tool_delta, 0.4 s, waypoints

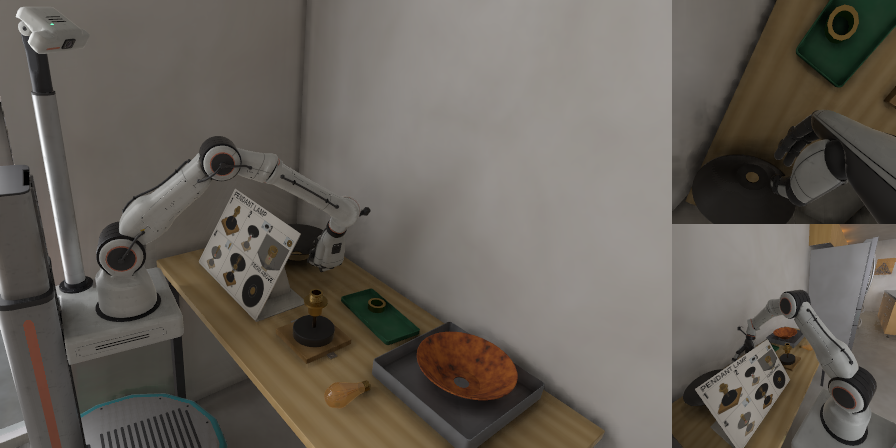R -2 806 1521, -48 41 78, 21 91 -35, 26, tips 21 43 177, 34 90 178, 9 90 178, -14 57 94, -31 55 84. Camera 905, 3 42 91, 100 -8 0

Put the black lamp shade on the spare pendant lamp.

R496502506500500500501t500501500i500500500m499501499r500500500l500500500
